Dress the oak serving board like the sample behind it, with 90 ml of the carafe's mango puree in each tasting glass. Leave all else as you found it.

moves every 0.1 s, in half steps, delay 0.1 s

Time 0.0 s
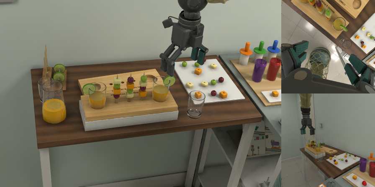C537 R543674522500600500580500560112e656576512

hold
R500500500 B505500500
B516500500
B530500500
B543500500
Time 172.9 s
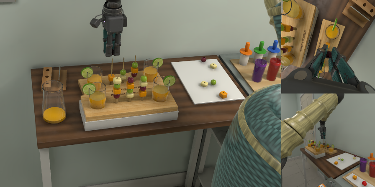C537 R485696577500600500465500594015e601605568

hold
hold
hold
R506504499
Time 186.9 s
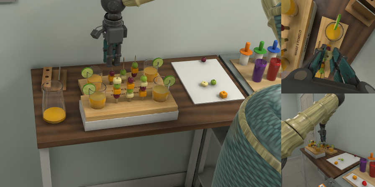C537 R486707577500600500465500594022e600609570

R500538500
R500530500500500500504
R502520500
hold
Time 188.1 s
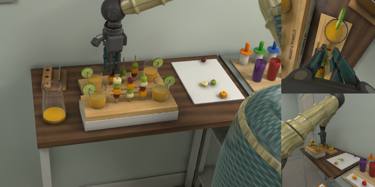C537 R487714577500600500465500594025e598611571

hold
hold
hold
R500492500
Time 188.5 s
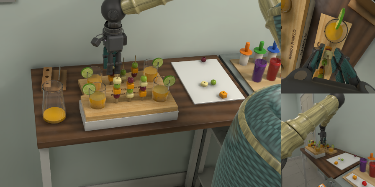C537 R487714577500600500465500594032e598611571

R500482500
R504460500e512490499
R510442501
R527434503
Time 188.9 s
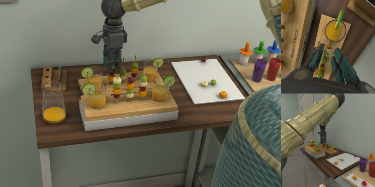C537 R487709577500600500465500594032e600610571

R545436505
R565450509
R584468513e584480511
R596486513e592490516
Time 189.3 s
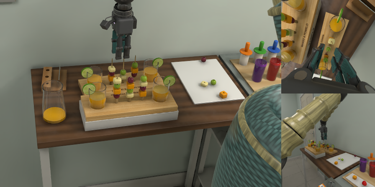C537 R496696578499600501465499594032e611602569

R600496515e596492511
R602504512e596496509
R602510512e594502509
R600518515e591506508
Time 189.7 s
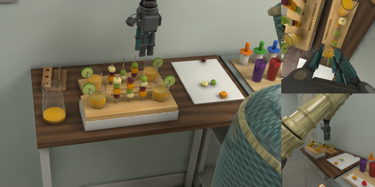C537 R518695582499600501465499594032e633600572

R600524515498500498500e591512508
R598528513e589516506
R598530513e589520504
R596532513e589524502
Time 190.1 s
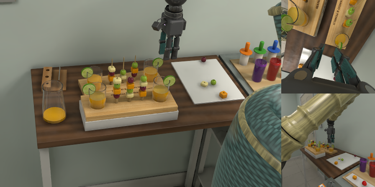C537 R540700585499600500465500594032e654603574

R596536511e589526500
R596538511e588530498
R596536513e588536496
R594536513e588540494
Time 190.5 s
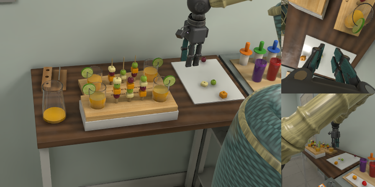C537 R562707588499600500465500594032e675609574

R590536512e586542492
R576536509e570538492
R557536508500500498495e552536496
R535534504e528524501
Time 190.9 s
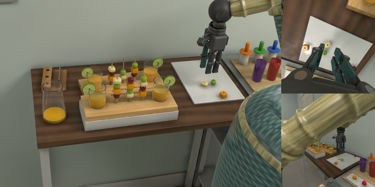C537 R582716591499600500465500594032e694618572

R516530502e510512503
R506520501
R502512500
hold
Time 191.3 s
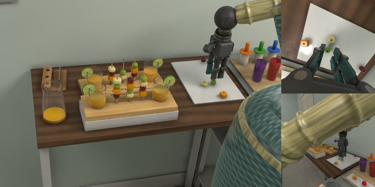C537 R587722592500600500465500594027e698622573

hold
hold
hold
hold
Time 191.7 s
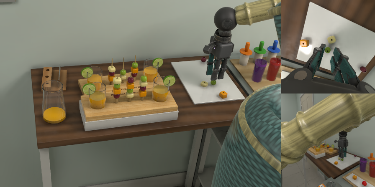C537 R587723592500600500465500594027e698622573

R498500498
hold
hold
hold
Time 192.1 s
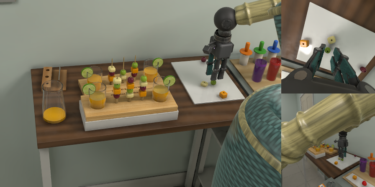C537 R587723592500600500465500594027e698622573

R500506498
R500516496
R498528496
R498534498
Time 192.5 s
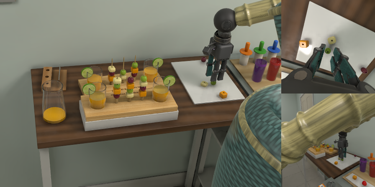C537 R587725591500600500465500594027e697623573

R500530498
R500522498
Re501512506
R500502500
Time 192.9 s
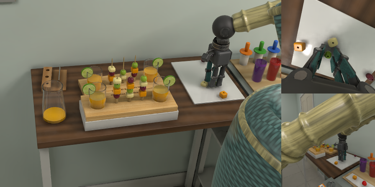C537 R587731591500600500465500594027e695624575

hold
hold
R498498498500500500482
hold
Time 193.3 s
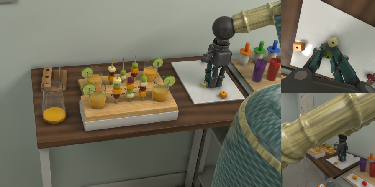C537 R587731591500600500465500594027e696625575

hold
hold
hold
hold
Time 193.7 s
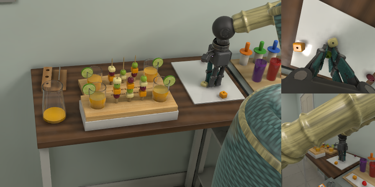C537 R587731591500600499465501594015e696625575

R500492500502500500494
R498484500
R492472497500500500500
R483464496
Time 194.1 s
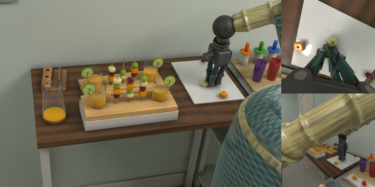C537 R587730591500600500465500594014e696624575

R465458494
R447456494
R429454492e436462505
R418452489e426464506
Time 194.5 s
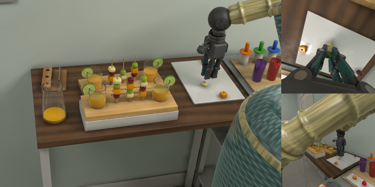C537 R579721590500600500465500594014e690618574

R412452488e420462505
R410454486e418464503
R408456486e418468501
R406460489e417472499
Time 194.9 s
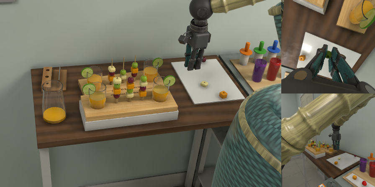C537 R560711588501600500465500594014e672609575

R406464489e415476498
R406468487e415480496
R404472487e413484496
R402474487e413488496
